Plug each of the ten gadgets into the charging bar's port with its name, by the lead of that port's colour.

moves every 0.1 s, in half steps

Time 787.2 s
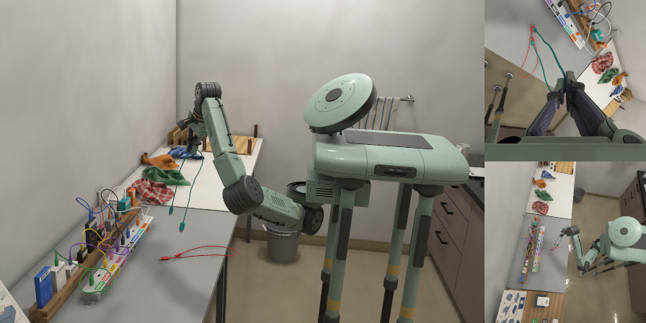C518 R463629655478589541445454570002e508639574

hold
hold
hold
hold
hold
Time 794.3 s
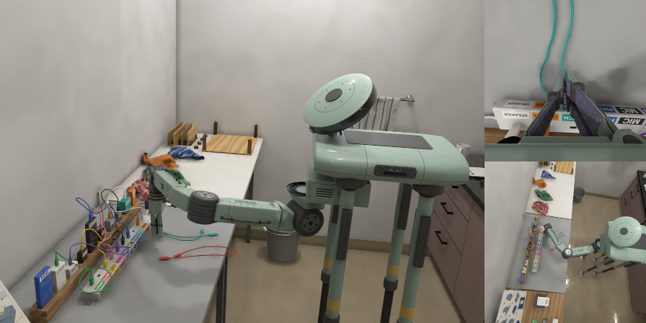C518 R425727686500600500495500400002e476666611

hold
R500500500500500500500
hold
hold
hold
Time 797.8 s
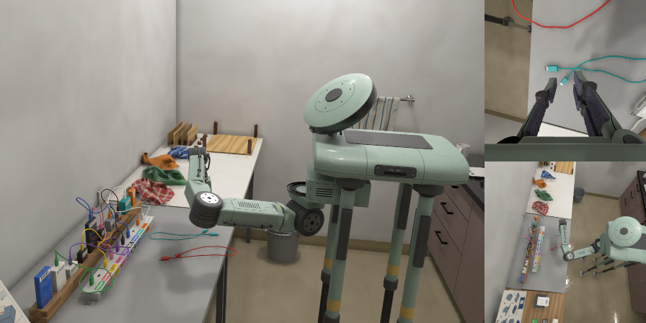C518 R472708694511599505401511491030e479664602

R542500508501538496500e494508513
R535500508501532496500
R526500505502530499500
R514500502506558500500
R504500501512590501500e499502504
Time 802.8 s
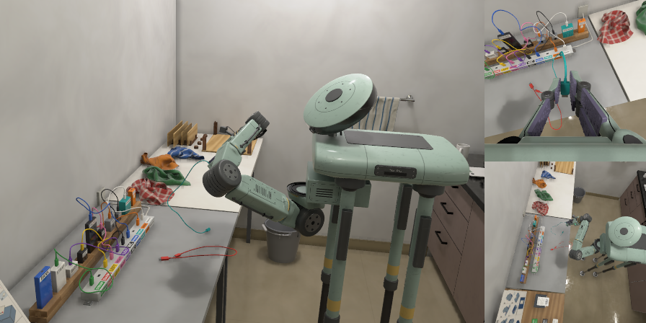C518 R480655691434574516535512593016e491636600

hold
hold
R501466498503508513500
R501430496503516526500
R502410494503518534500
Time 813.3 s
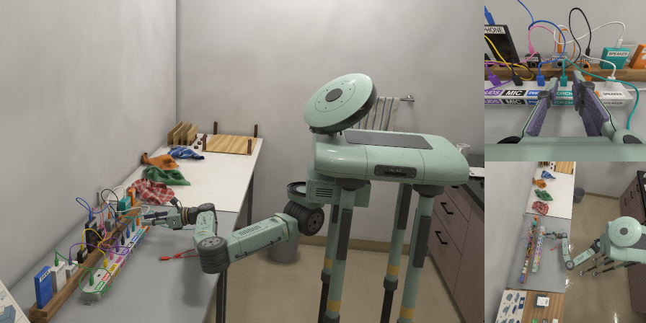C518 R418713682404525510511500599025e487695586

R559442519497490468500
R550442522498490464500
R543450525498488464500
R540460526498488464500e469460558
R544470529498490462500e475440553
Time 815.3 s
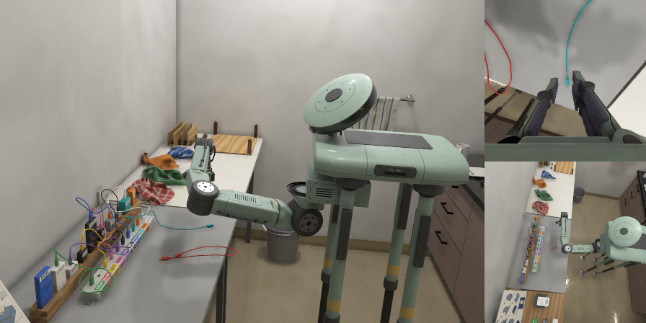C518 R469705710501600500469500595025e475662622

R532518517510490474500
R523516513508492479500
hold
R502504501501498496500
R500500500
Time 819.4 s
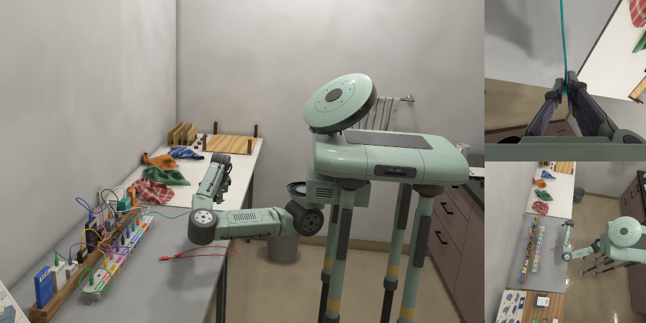C518 R485706724495584554464448577007e476683606

R530548527534500512500e517572469
R526566524531494515500
R524576519524488517500
R518572511515486515500
R509560505507484510518
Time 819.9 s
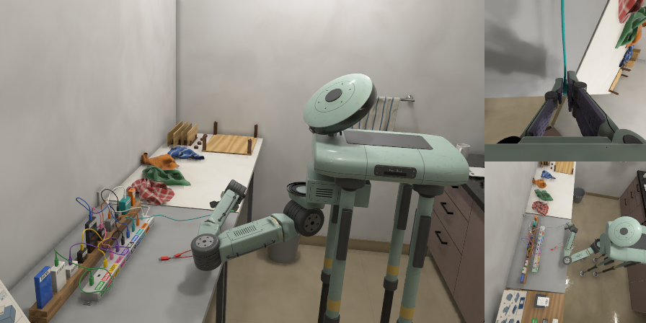C518 R492723730481567572468426560007e481703601

R502534501502488507500
R500512500499496502500
hold
hold
hold
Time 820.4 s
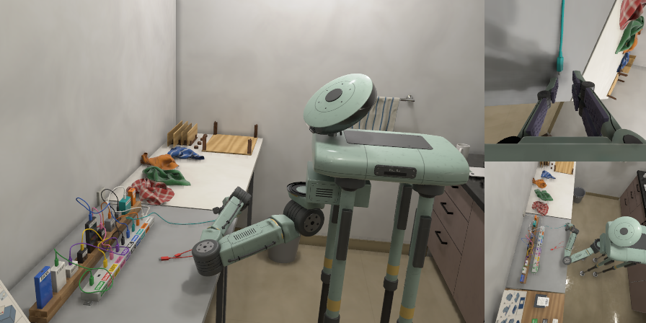C518 R492727730476565572467425557025e482707602

R499498496
R504482485495500496500
R507464475488500492500
R504462485479500488500
R501468498471500486500
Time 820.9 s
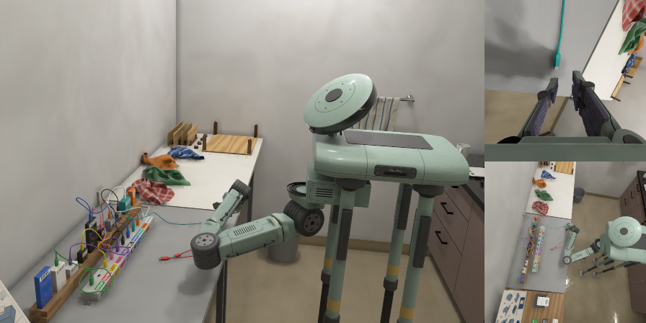C518 R493721727479572566463432563025e480698602

R498472508466500482500
R497474512466500480500
R494474513468500481500
R494478513468500483500
R494478513468500483500
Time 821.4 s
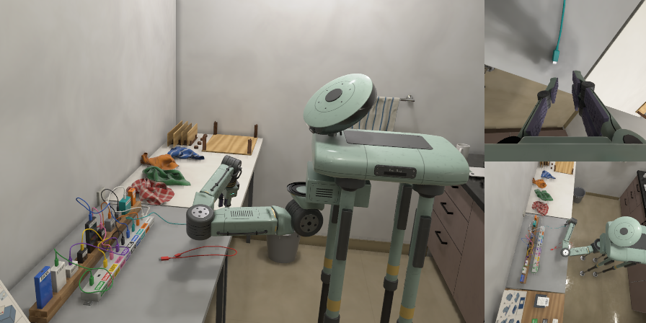C518 R492714729494592540454462580025e473681621

R494478513468500481500
R494480513468500481500
R494482513469500483500
R497484512475500487500
R498486508480500490500e505474547
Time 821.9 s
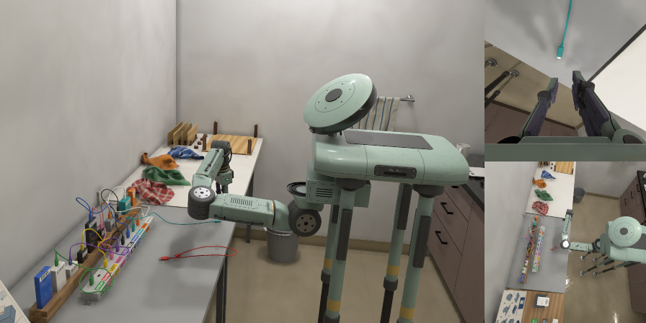C518 R490709733510599512451494587025e473672639

R499494504489500495500e504482524
hold
hold
R498500499500500500500
hold
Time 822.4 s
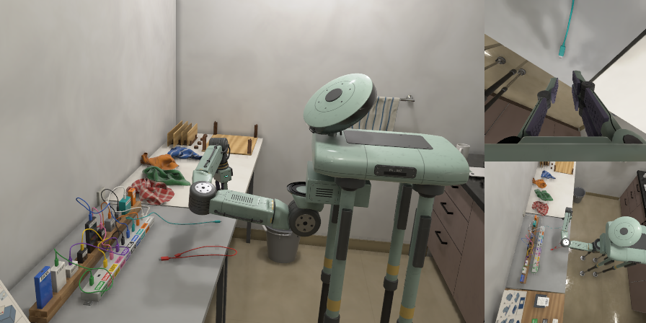C518 R490708733512599507451500587025e473670642

hold
R486514490500510500500
R472530482500520500500
R463540477500528500500
R461546475500530500500
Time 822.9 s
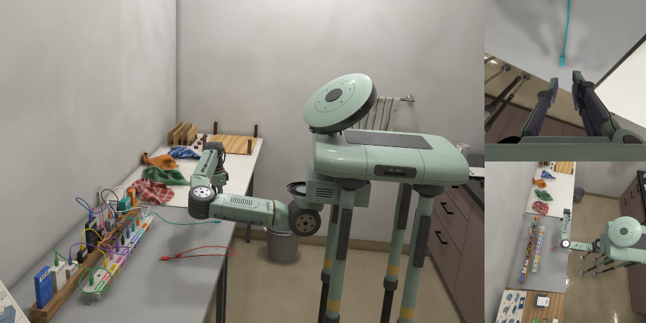C518 R485713730513599505463500593025e473674639

R467560478500524500500
R477568485500516500500e497532482
R491560495
R501542498499502502500
R504522499
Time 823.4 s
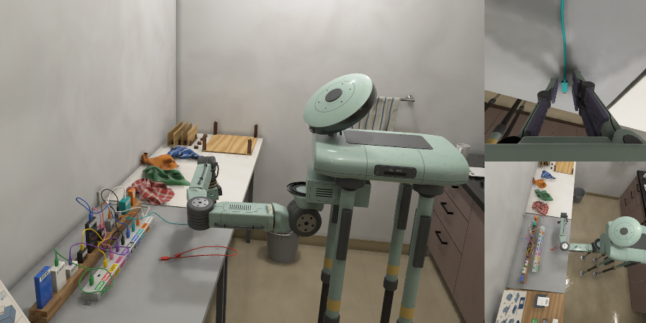C518 R480728727514599503475500597025e472683635

hold
R500502500
R500502500500500500475
hold
hold
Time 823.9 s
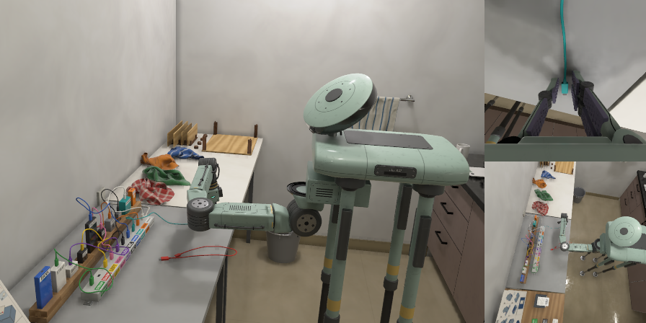C518 R480729727513599504475500597020e472683635

hold
R500500500
hold
hold
hold
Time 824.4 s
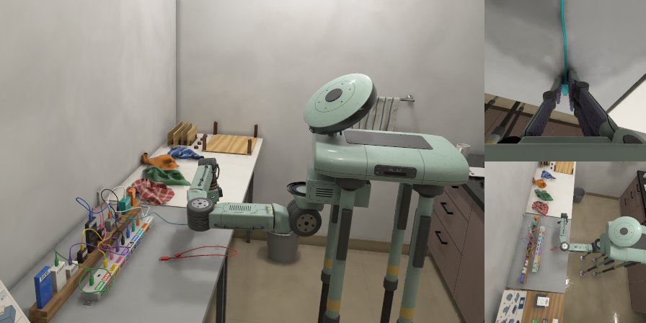C518 R480729727514599504475500597012e472683635

hold
hold
R500468500499500502500
R498434501500502506500
R487410503502504515500e501442502
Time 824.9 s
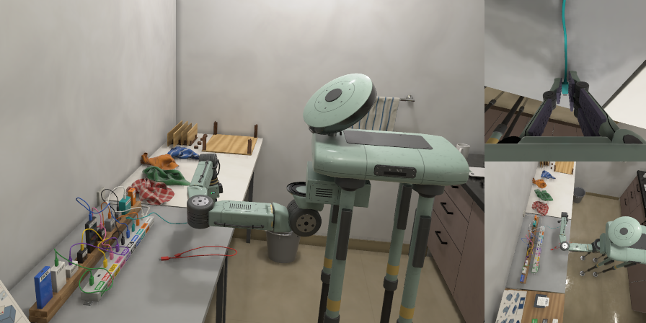C518 R480722727512599504476499597011e472680636

R476402504504504522500e504430501
R465404507508504529500e507430498
R456410508509506534500e508438492
R452418507511506534500e509446490
R450420509513504535500e510450486
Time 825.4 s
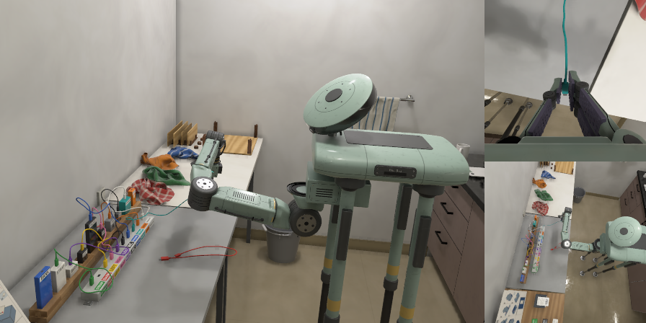C518 R472700728488599510481488598011e474662635

R450420509513502535500e511454484
R452420509515502535500e511458484
R450420509515500535500e511460482
R448422508515500533500e511466482
R445424509514500533500e512468487
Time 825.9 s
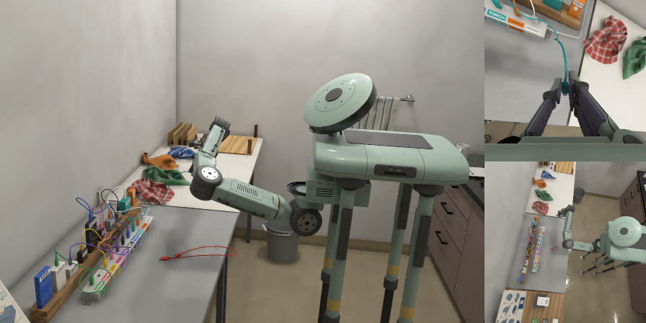C518 R456675731455586524491469595011e477651631

R438430512513498535500e511472491
R427442515511496536500e509476496
R417458516506494537500e499500510
R405478519502494538500e492522523
R398494521497494539500
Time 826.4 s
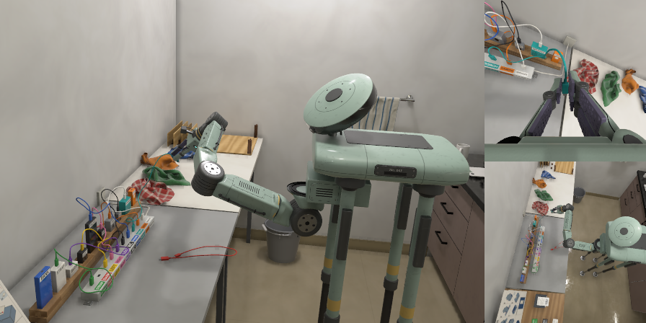C518 R436662735429566527499461592011e478649632

R396504523495494538500
R396504523494494538500
R398508521494496536500
R398512521494496538500e496518530
R403526520492498537500e495522532
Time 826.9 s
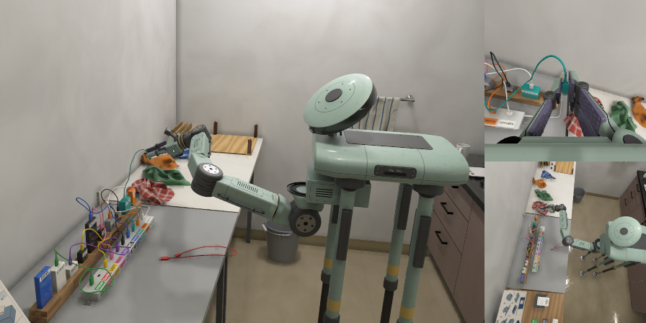C518 R407663741410539519506468594011e477652641

R416544518486498534500
R436570513478500527500
R457590511473502523500
R476600506470502518500
R487602503471502513500
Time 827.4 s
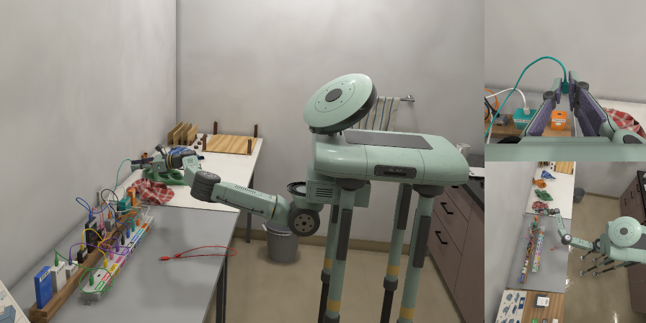C518 R392681744403519514512490599011e475662648

R493590502479500507500e498534516
R498566501491500504500e499524512
R500536500
hold
hold
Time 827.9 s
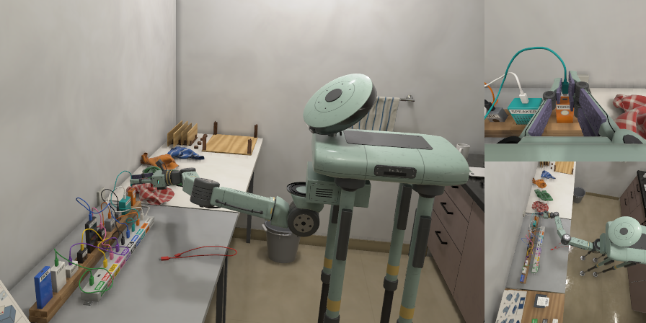C518 R391695744402516512513500599011e475668651

hold
R498508499
R498514499
R500514500
R500512500
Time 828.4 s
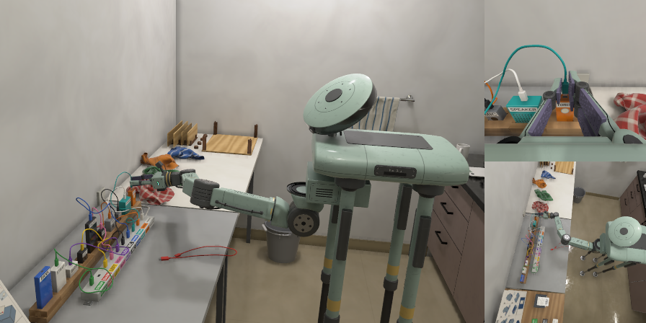C518 R391697744402517512512500599011e475669651

R500512500
R499512502
R499514502
R500520500
R500524500
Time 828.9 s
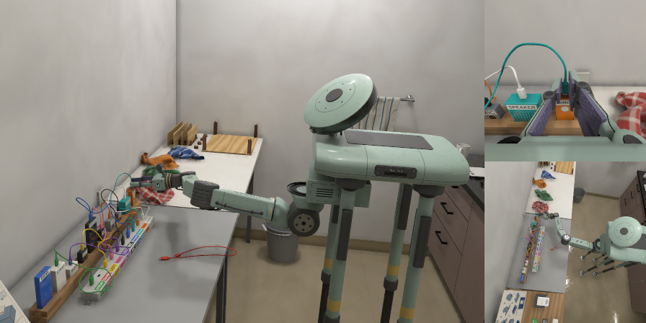C518 R391699744402516512512500599011e475671651

R498528499
R498528501
R499534502
hold
R498534501
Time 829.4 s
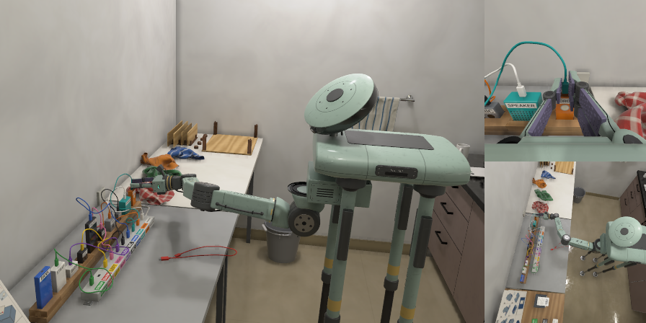C518 R391700744402513512512499599011e474673652

hold
hold
R498516501
R498502501496500491514
R498500501498500493500
R500498500
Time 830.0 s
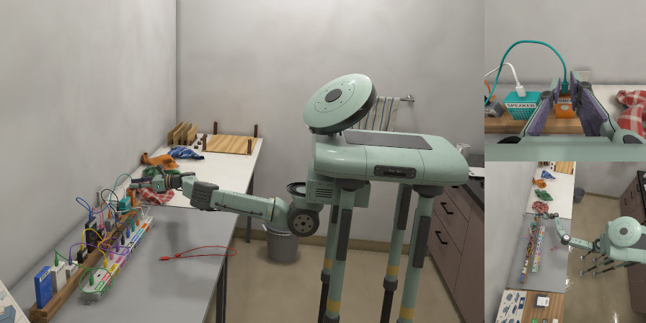C518 R391700744402517512512500599021e474672651

hold
R500498500
hold
hold
hold
hold
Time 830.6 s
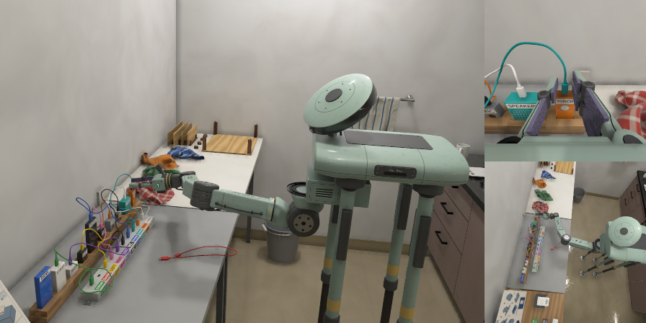C518 R391700744402517512512500599026e475671651

R533494495500500500505
R563486484499498498500e498474477
R573478462499490487500e499462473
R564476441500480479500
R549478431501476475500
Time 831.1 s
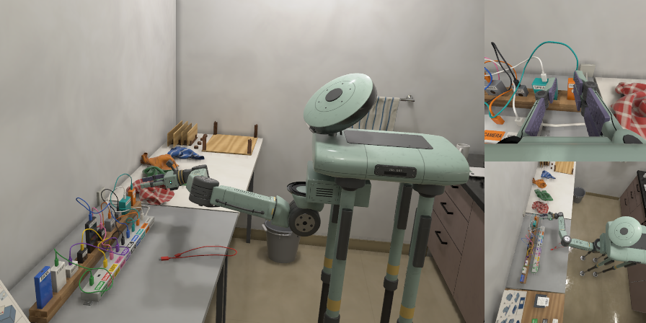C518 R406695735404527504503499600031e474665645

R537482429504474472500
R530484430504472472500
R528490431504472472500
R526496430506472473500
R525500432508472473500e500494477
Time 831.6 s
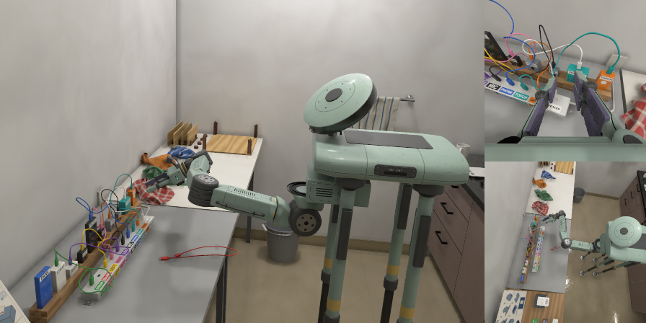C518 R413693718414548485481497598031e474661637

R525504434510472474500e500496477
R525506434510470474500e503486474
R525510434511470474500e505478474
R522510436513470477500e507474467
R523512434515470477500e509476461
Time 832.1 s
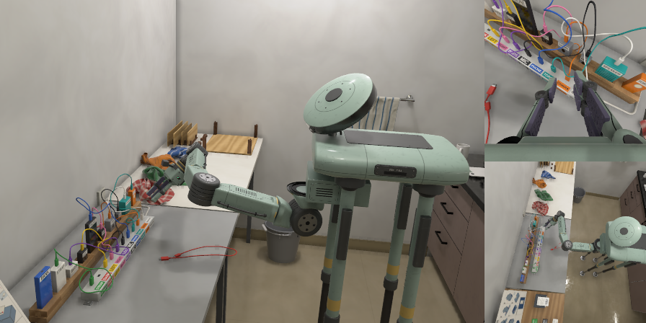C518 R421695699435570471453494588031e475657629

R522514436515472477500e510476457
R522512436516472480500e511480453
R523512434518472480500e509494446
R523514434518472480500e511502441
R523514434520472481500e517490438
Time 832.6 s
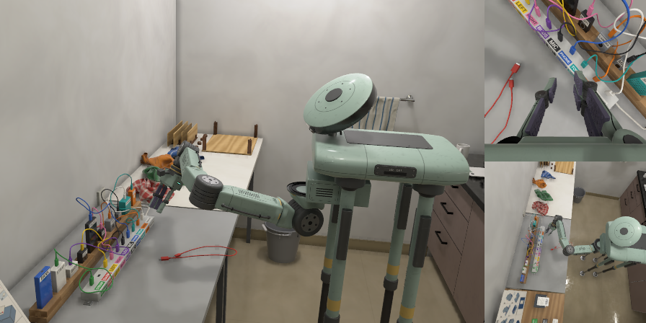C518 R427699681458586470431491572031e478654615

R523514434519474483500e519496435
R525512434521474485500e518512430
R525516432523472486500e521522427
R523516432523472486500e529510425
R524516430522472488500e538498424
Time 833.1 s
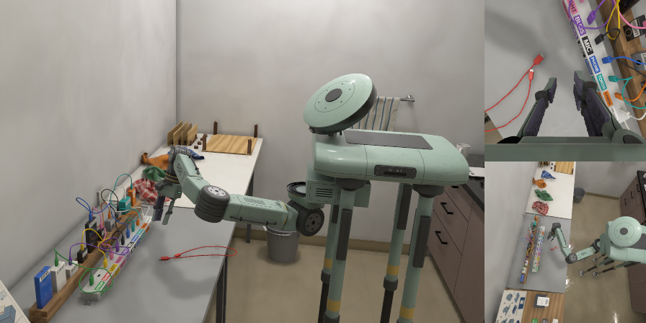C518 R433702665475594479416489552031e484655595

R525516432522472490500e540508424
R525518434524472490500e543522423
R522520436523472492500
R520518443518476495500
R516514459516474496500
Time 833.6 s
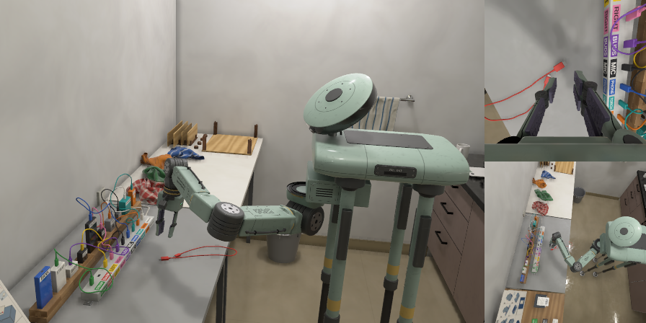C518 R440707646485599495404487525031e496661575

R508508477515444500500
R504504493514412502500e508494494
R500500500514396502500e504482501
R500498500514392502500
R500500500513392504500e504486501
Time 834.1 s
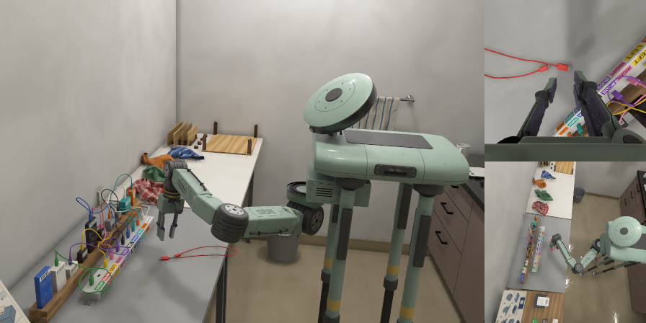C518 R441708645487599497414487451031e499660572

R500500500513392504500
R500500500515392504500e503484503
R500500500515390504500
R500500500515392504500
R500500500513398504500
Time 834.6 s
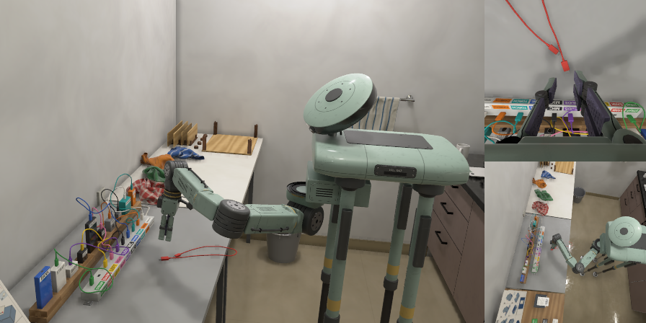C518 R441708644486599496507497400031e500657572

R500500500510434503500
R500500500504478501500
hold
hold
R504530501500498500500
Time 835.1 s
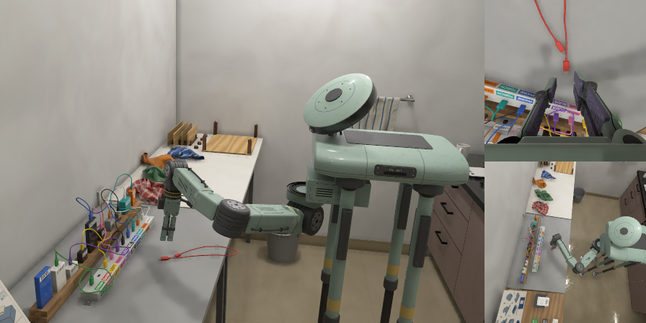C518 R441708644486599496526500403031e500657572

R508562500
R510580501500496500500
R510576501
R506566500500498500500e497526497
R501546498
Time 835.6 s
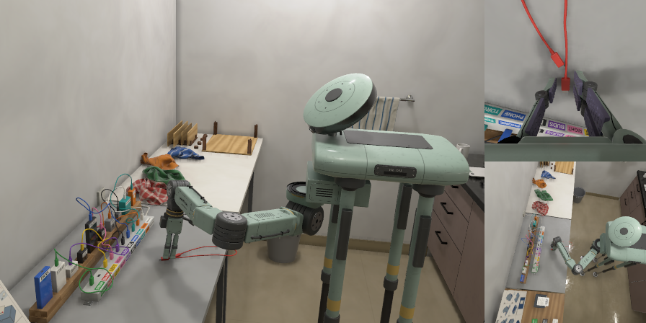C518 R443727644486599496528500404031e499665570

R498524499
hold
R498502499500500500469
hold
hold
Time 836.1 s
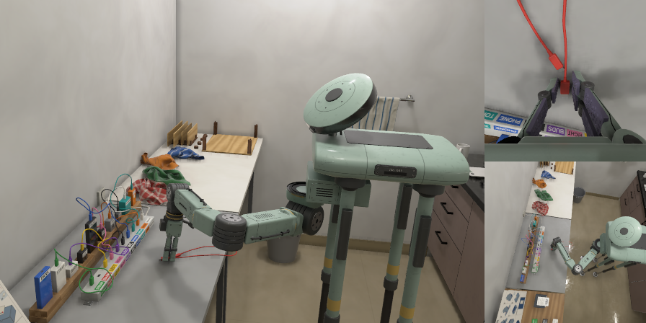C518 R443729644486599496528500404024e499667570

hold
hold
hold
hold
hold
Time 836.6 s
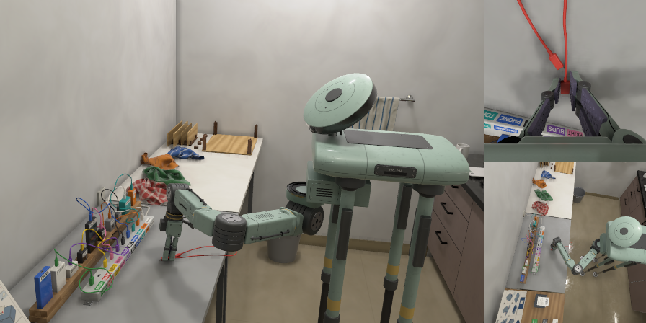C518 R443729644486599496528500404016e499667570

hold
hold
R500470500501510498500
R502438501499522496500
R504428501497530495500
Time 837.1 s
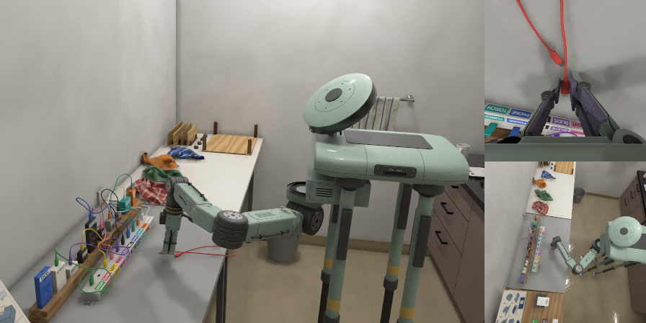C518 R443723644487599497521499402016e499664570

R505440504496534493500e499468510
R507450504494536492500
R509458505491536493500
R509462505491536495500
R509464505491536495500
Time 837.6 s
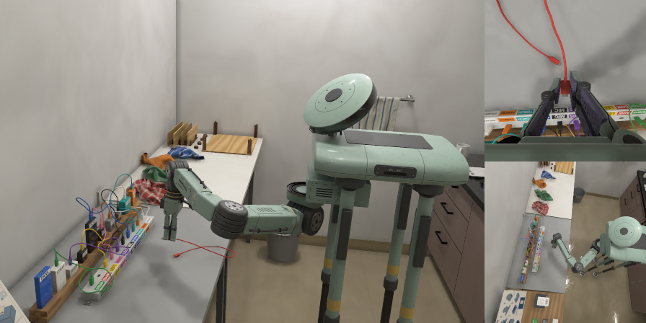C518 R445708646492599494484492402016e499658573

R511464505491536495500
R511466505491536495500
R511468505490536497500e499478510
R511468505490536497500e499476512
R511468505490536497500e499480512
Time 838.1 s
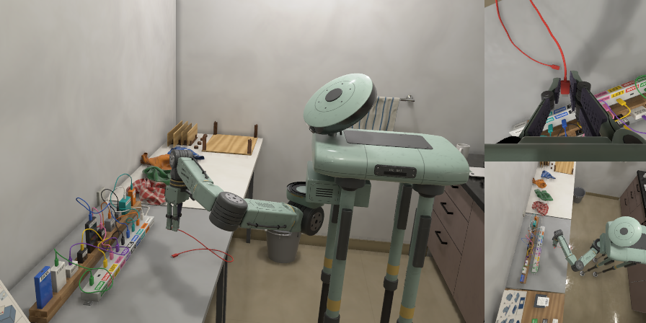C518 R448700647492599488454486412016e498653577

R511470505490536499500
R513470504490536499500
R513468506489536501500
R513470506489534501500
R513470506489536501500
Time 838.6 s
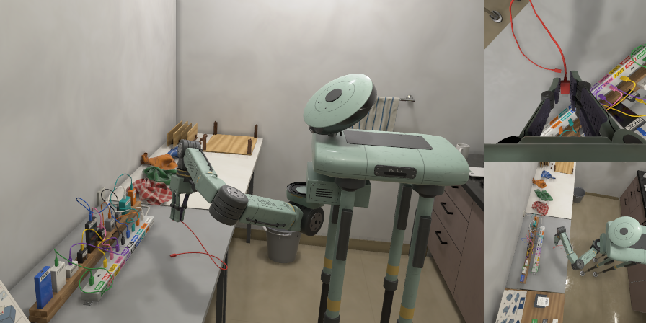C518 R452690648486597482426478437016e498649579

R512470503489536501500e505482504
R512468503491536502500e508480502
R513468504491536504500
R513468506491536504500
R512468503491536504500
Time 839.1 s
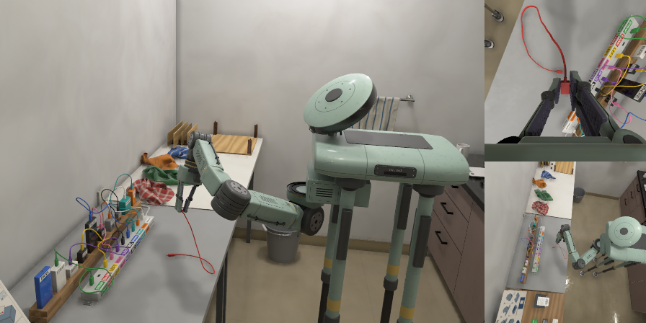C518 R455683649478595480411471464016e499645579

R513468504491536504500
R513468504491536504500
R512468503491536504500e509488496
R512468503490536506500e512488495
R512466503490536506500e510492494
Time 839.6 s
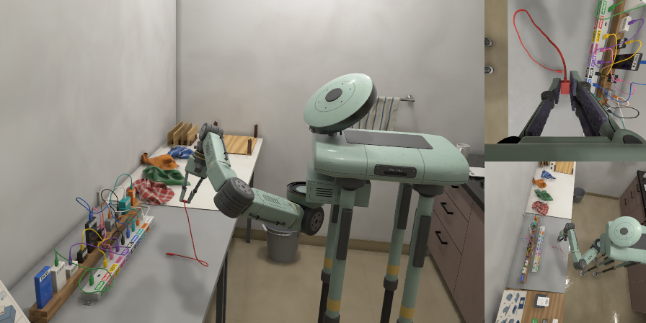C518 R458674650467592481406466499016e502642578

R512464503490536506500e510494493
R512464503492534506500
R510464503492536508500
R510464501490536507500e522484488
R510464501490534507500e535472485
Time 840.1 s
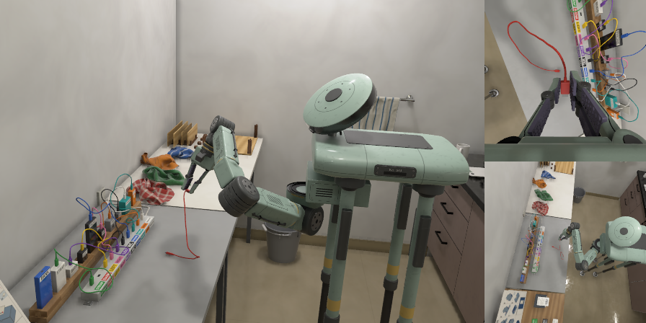C518 R461663651454588487415461536016e505640576

R512462501490534507500e527482487
R510462503492536508500e514498487
R508462502491536510500
R508460500488534511500
R508458500488534511500
